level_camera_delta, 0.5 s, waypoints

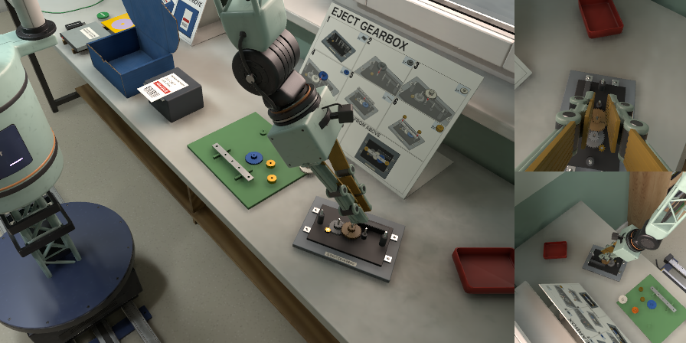R 191 655 531, 53 82 -22, -39 0 -92, 18. Camera 757, 0 72 69, 100 0 0

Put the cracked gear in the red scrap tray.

R499541501500500500500
